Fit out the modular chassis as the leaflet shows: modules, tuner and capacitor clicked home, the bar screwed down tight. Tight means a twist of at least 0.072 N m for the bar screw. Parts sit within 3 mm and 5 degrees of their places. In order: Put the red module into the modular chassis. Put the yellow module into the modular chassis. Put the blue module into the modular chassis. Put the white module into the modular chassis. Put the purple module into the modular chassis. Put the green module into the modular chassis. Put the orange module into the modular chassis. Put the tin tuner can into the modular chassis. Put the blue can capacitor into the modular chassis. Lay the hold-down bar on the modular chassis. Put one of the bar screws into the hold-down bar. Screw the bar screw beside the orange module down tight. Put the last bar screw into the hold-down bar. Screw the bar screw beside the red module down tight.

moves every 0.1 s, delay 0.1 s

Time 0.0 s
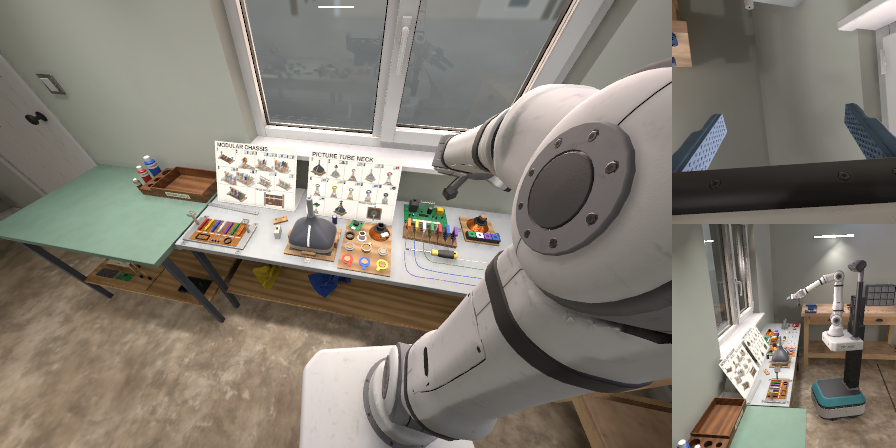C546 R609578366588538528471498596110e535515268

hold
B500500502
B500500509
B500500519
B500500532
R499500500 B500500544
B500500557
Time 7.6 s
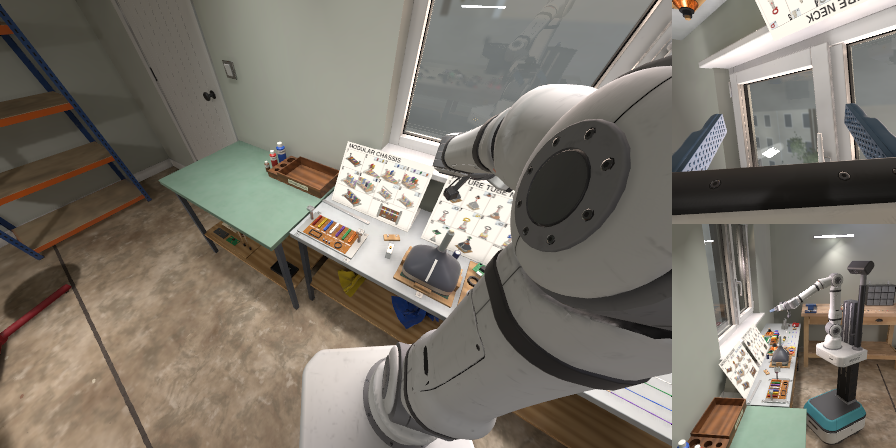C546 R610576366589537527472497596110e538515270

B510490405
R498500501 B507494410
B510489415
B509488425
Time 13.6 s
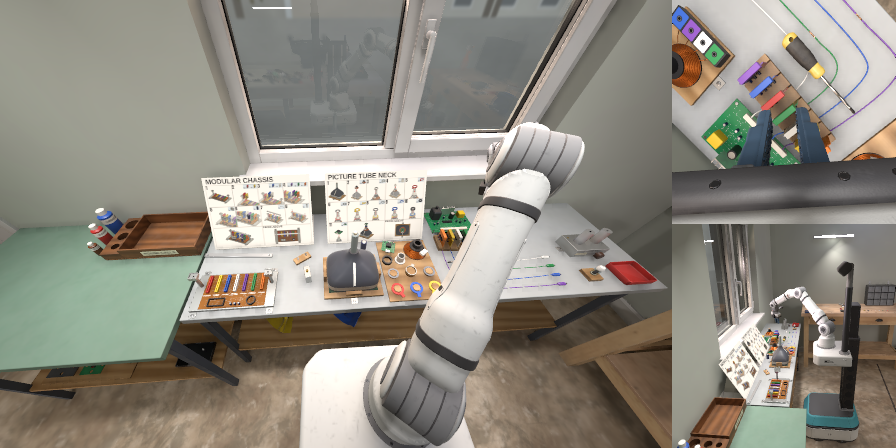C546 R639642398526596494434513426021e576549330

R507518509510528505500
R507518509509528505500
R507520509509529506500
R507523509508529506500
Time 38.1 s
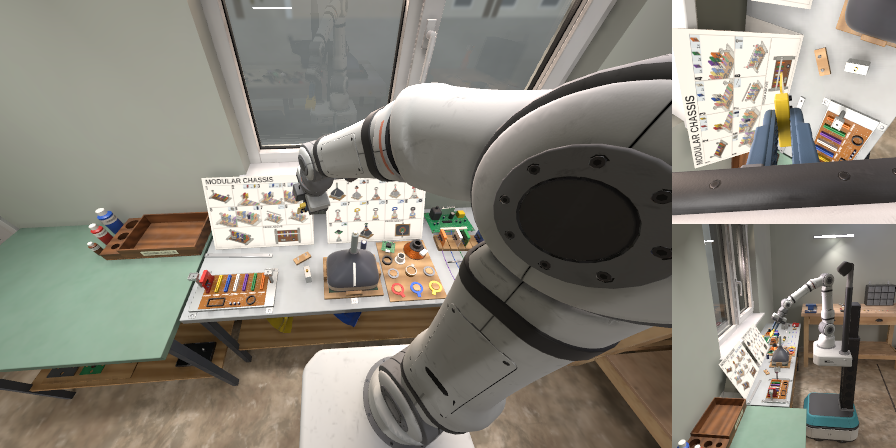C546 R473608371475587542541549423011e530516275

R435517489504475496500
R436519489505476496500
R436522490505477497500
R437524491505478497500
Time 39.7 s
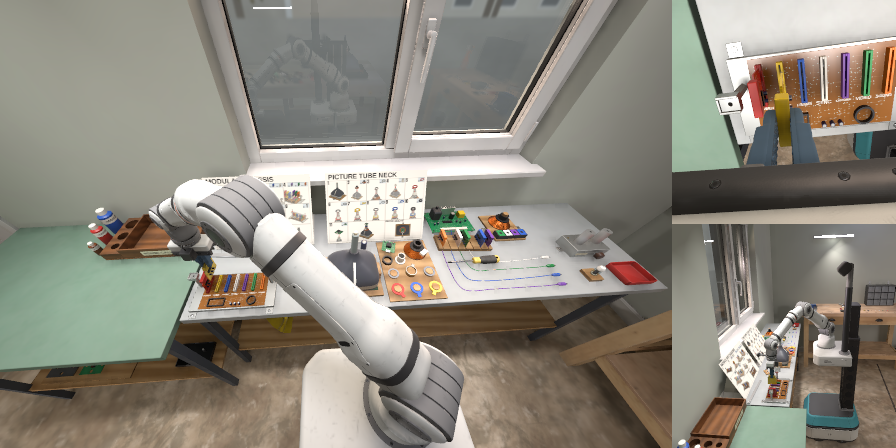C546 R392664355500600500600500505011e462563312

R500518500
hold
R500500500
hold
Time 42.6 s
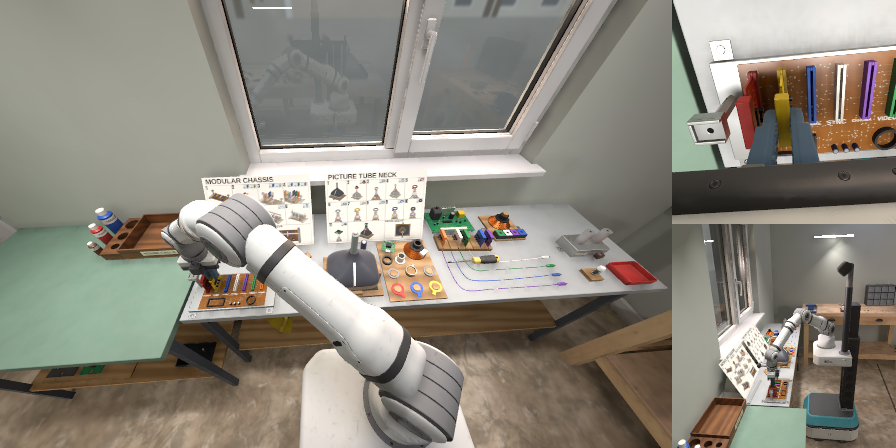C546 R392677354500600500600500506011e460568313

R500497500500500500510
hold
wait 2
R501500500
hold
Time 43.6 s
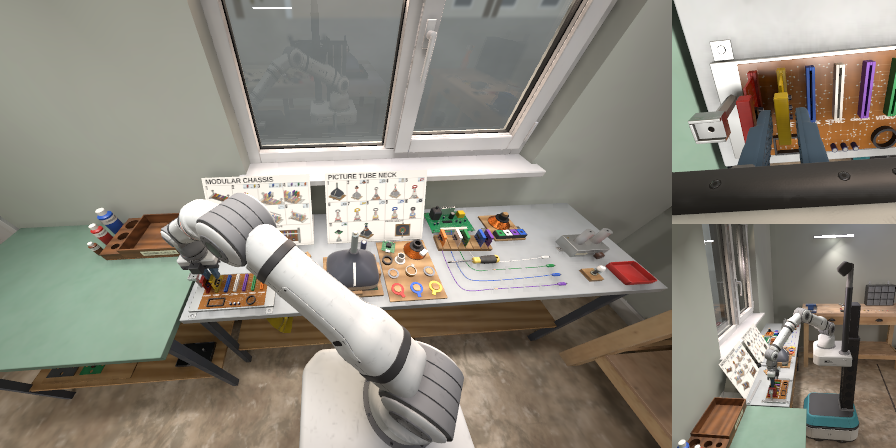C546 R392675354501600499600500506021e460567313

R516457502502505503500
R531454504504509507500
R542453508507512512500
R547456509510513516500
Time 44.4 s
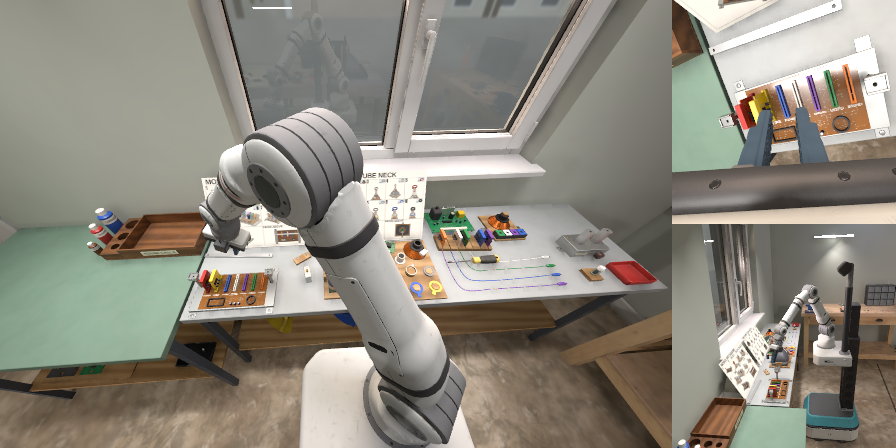C546 R422641360468591526590538479021e497528299

R555465510505518512500
R557468510500519507500
R558470510497519503500
R560472509495520502500
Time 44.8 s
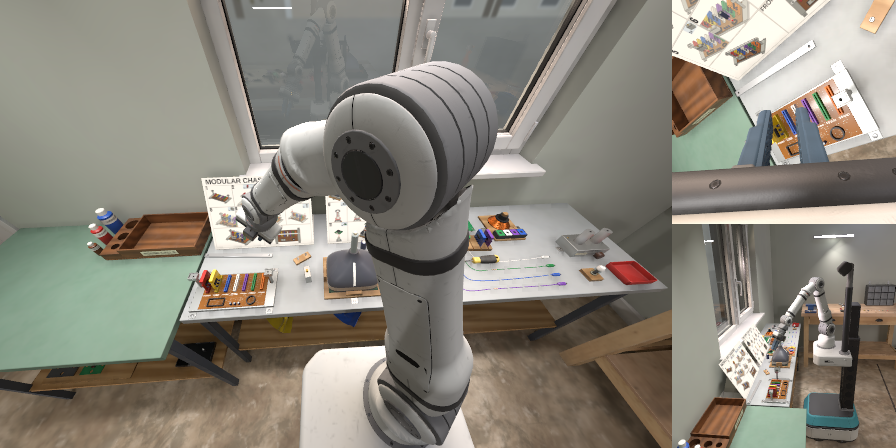C546 R445627364465586538576550458021e516519288

R562474510495521502500
R562476510495521502500
R562478511496522502500
R564479511496523502500
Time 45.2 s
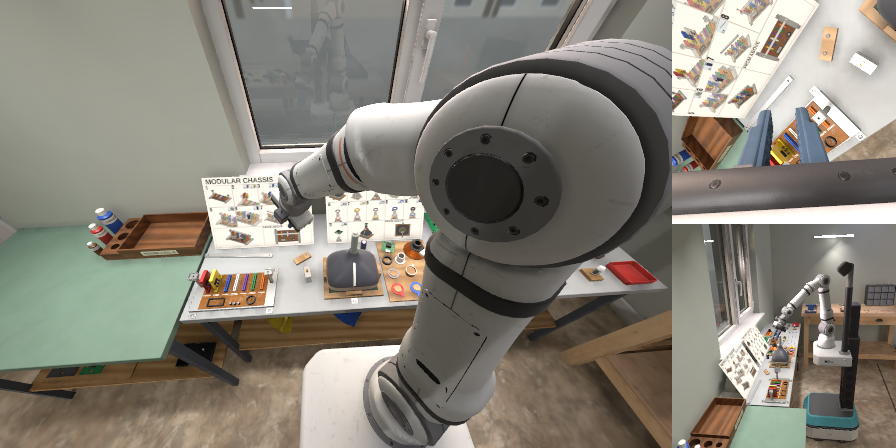C546 R470617368473587542558549435021e529516277

R565482512496523502500
R565484512497524502500
R566487513497524503500
R567489513498524503500
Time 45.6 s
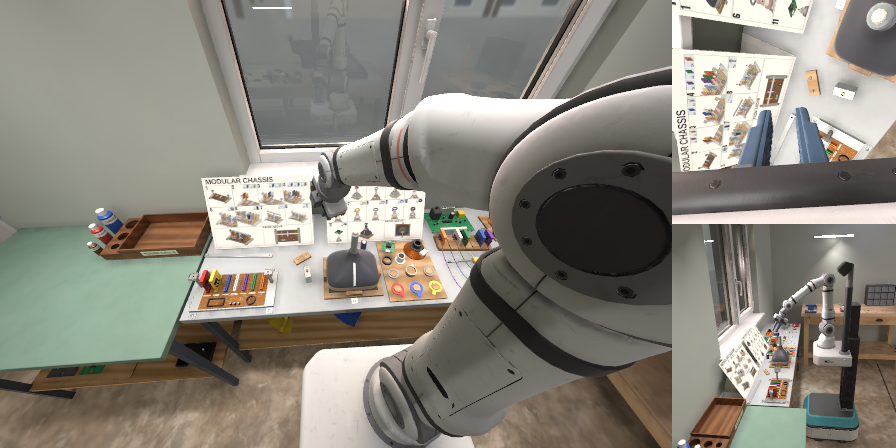C546 R497610373483588545531548418021e535515268

R567492513498525503500
R567494513499525502500
R567497514499525502500
R568499515499525503500
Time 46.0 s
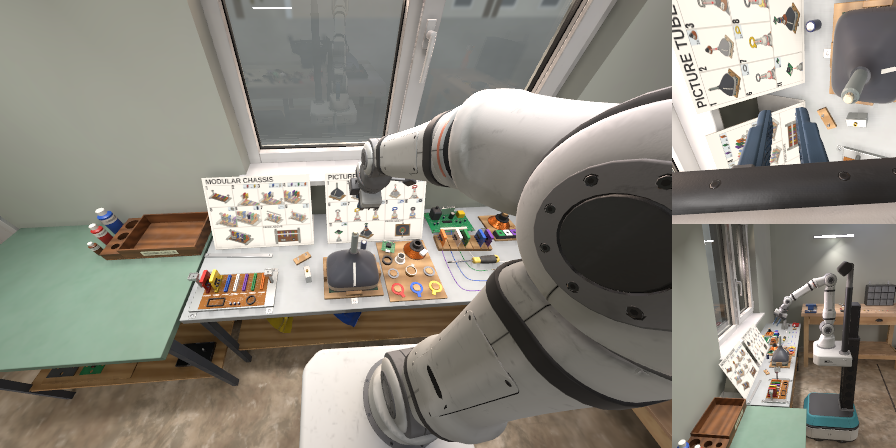C546 R524607378495588548499548412021e536515266

R568503515500525503500
R568505515501525503500
R567508515501524503500
R566510516502524504500
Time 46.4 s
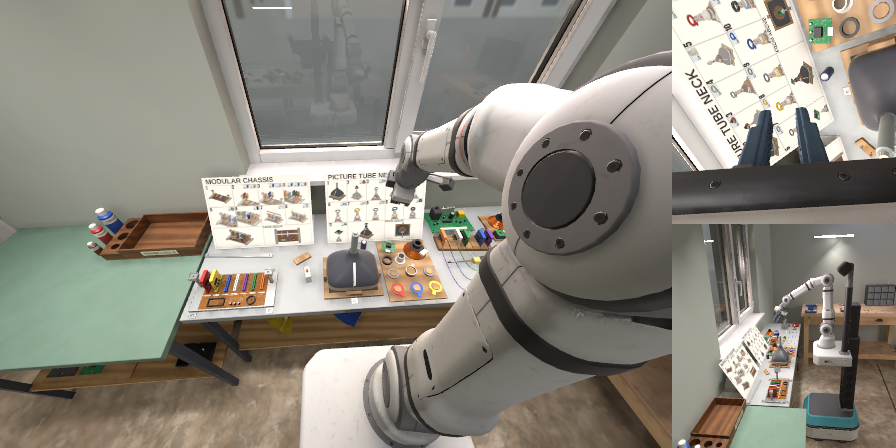C546 R551609384506587548467547418021e536515273

R566513516502523504500
R566515515503523504500
R565518516503523504500
R564521516503522504500
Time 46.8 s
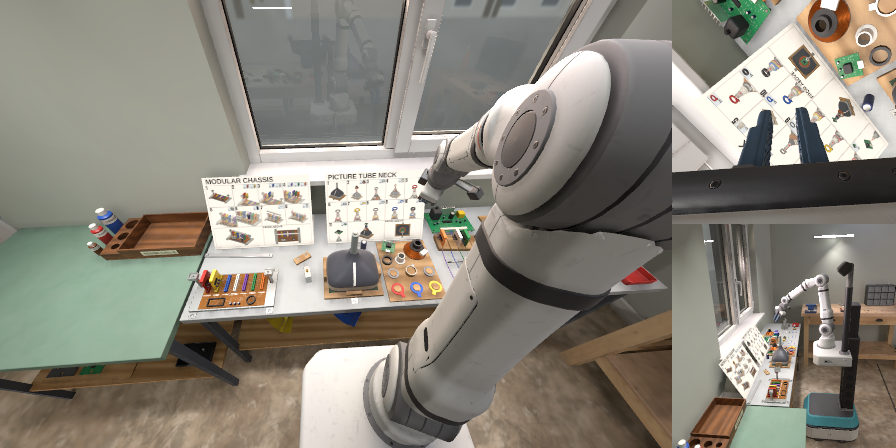C546 R577615390516586548440547436021e541517285

R563523516504521504500
R562525516505521504500
R561527516505520504500
R560529516503519504500
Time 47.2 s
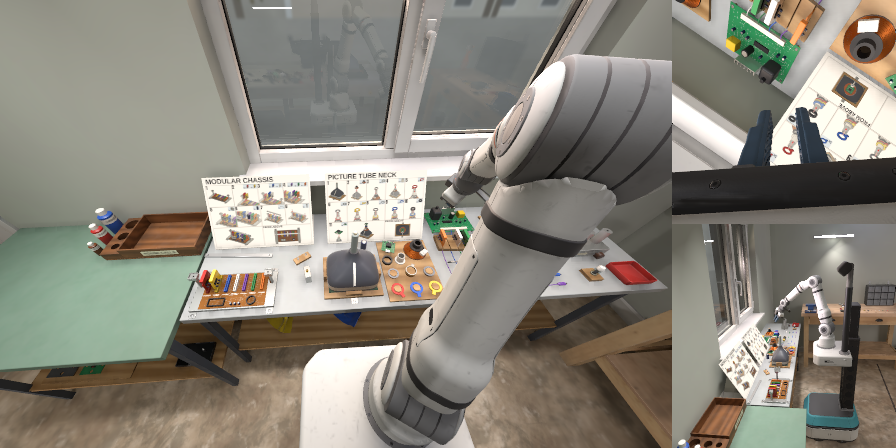C546 R602625396524585548421546459021e552522299

R559532515498518506500
R557534514493518509500
R555537513488517512500
R553538511484517514500
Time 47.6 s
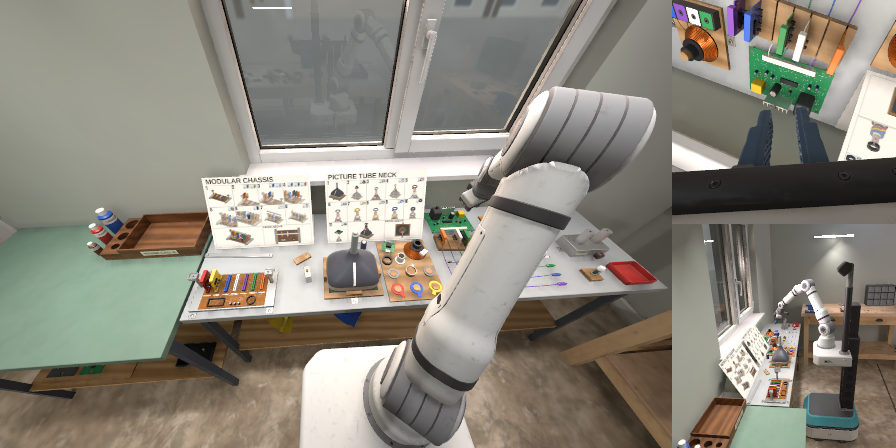C546 R625638401524591534408533478021e567534316

R551540510481516515500
R548541509481515514500
R543545508485513511500
R537547507489512508500
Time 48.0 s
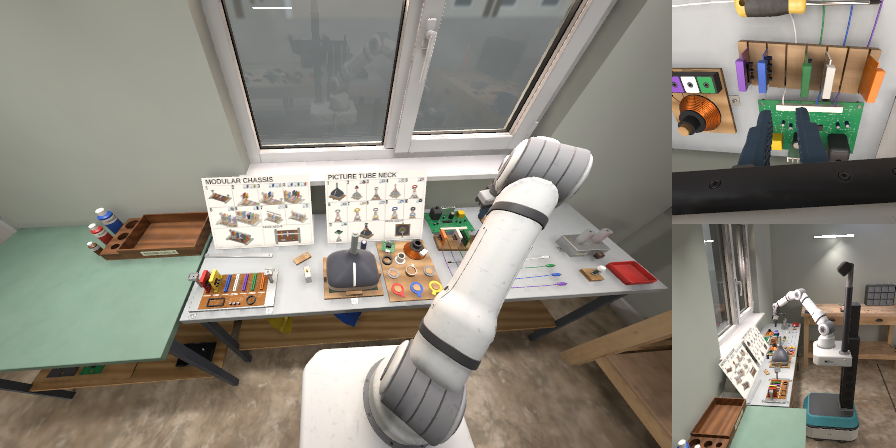C546 R644655405509599506401510493021e586559333

R524542505494508505500
R510533503498504502500
R501517501
R500505500
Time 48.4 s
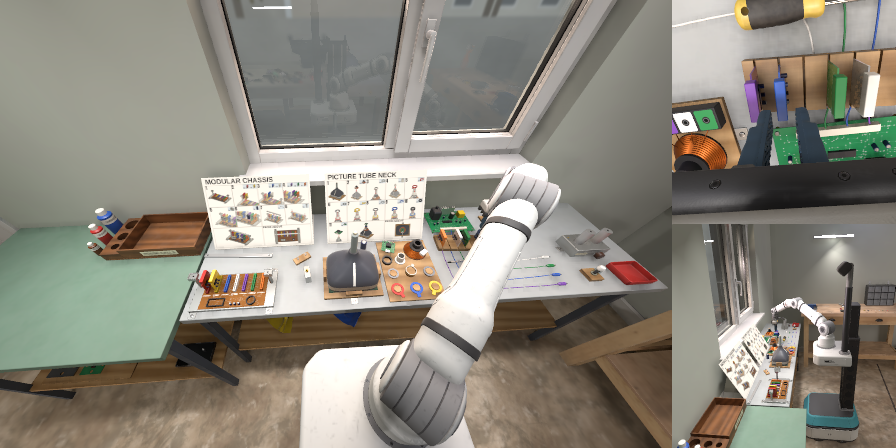C546 R650669406504600500400504500021e593575339

R501500501500500499500
hold
hold
R501509499
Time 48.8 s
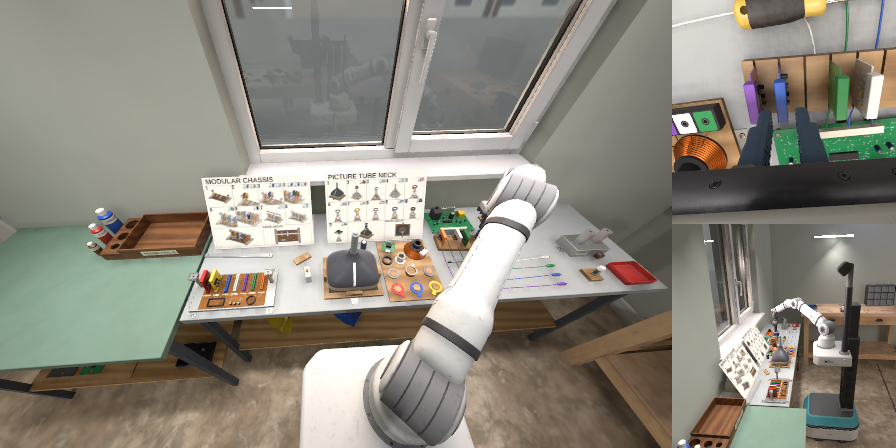C546 R651669406505600500400505500021e593575339

R502519499
R503522499
R503517500
R502513500
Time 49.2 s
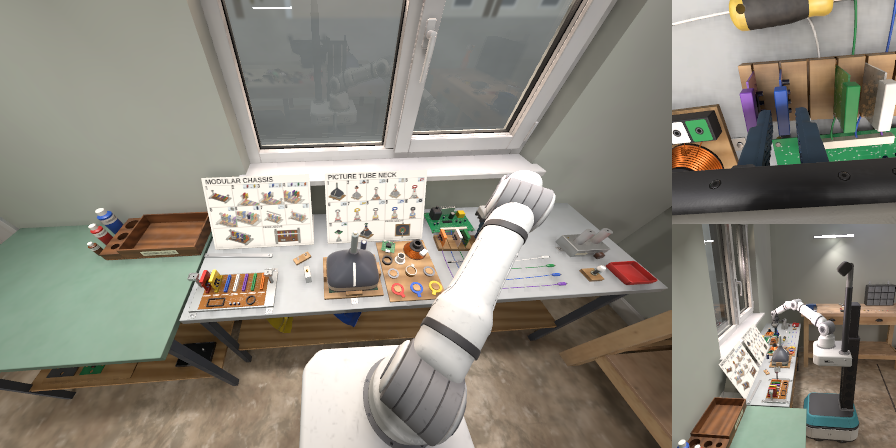C546 R652676406505600500400505500021e594579340

R501510500
R501506500
R500502499
hold
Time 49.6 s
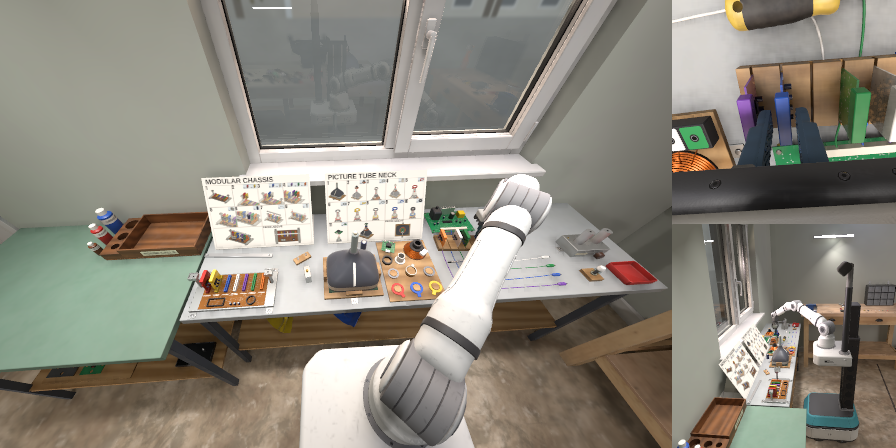C546 R652679406505600500400505500021e595581341

hold
R500500500500501500479
hold
hold
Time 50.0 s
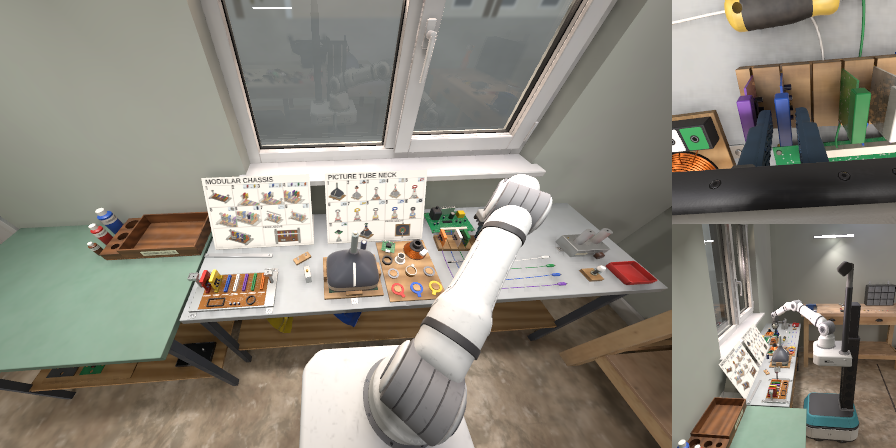C546 R652679406505600500400505501020e595581341

hold
hold
hold
hold
R501499500500500502500
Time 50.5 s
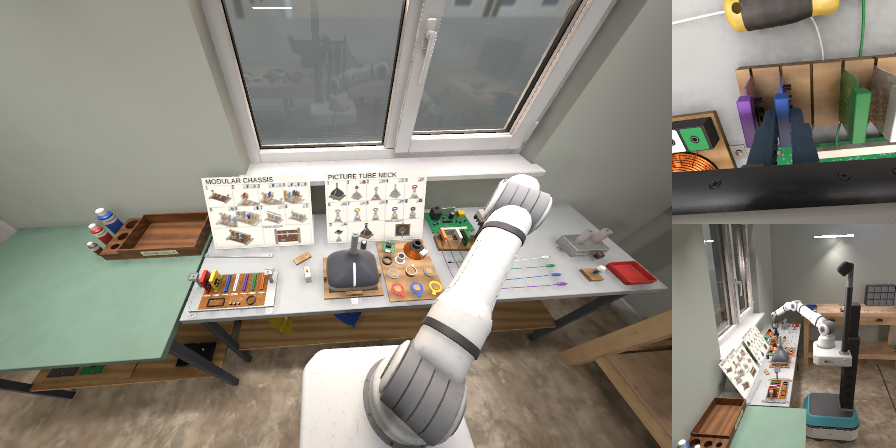C546 R652679406505600500400505501011e595581341

R502498500500499504500
R502496500500500504500
R501493500500500503500
R500487500
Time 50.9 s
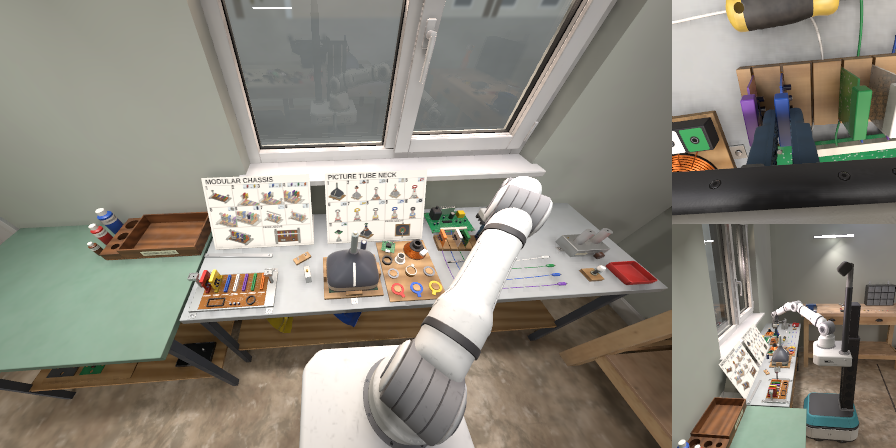C546 R652678406501600500400501501011e596583340

R500483500
R500487500
hold
hold
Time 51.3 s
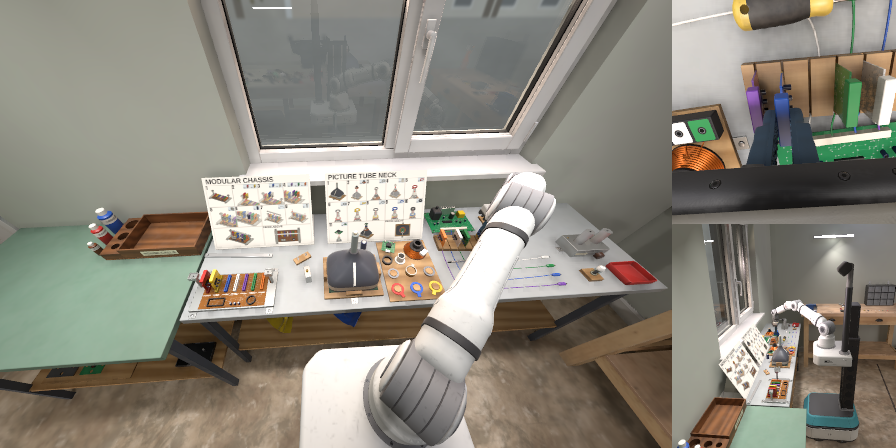C546 R653673406500600500400500501011e596581340

R500485500
R498468499
R491450498502497498500
R482444496505493496500
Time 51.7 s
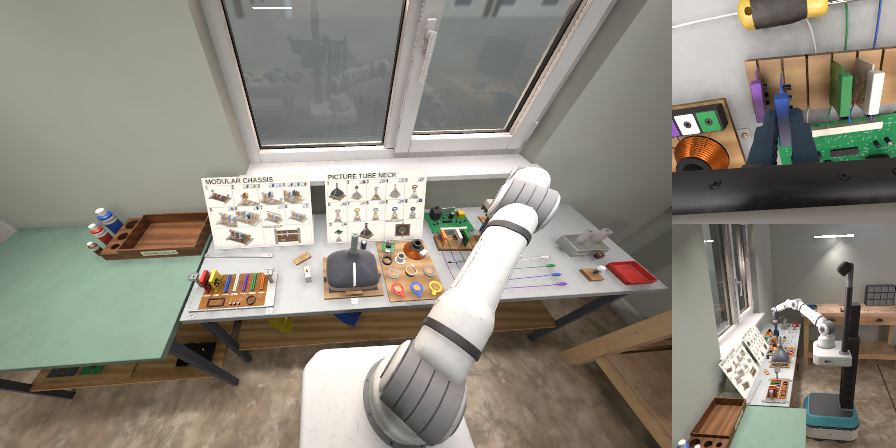C546 R651663406501600501400501499011e593574337

R471446494510489491500
R463454491514488487500
R455460490517486484500
R449461490519484483500
